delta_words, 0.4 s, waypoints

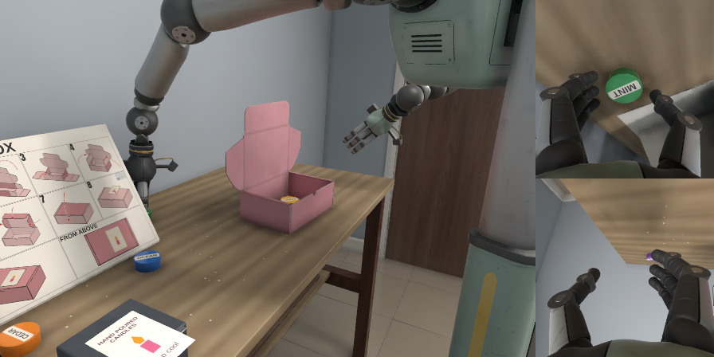R 311 268 1285, -46 67 57, -64 19 -74, 73, tips 0 -46 145, 23 45 147, 0 44 147, -23 44 147. L -333 391 945, -10 99 -5, 43 0 -90, 75, tips 0 47 145, 23 -45 147, 0 -46 147, -23 -46 147. Base. Camera 423, 0 30 95, 100 -2 0

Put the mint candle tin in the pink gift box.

R right 0 tipaway 1 open 1t500499500i500500500m500500500r500500500 L left 1 down 13 near 1 cw 1 open 1t500499500i500501500m500501500r500501500 B500500500
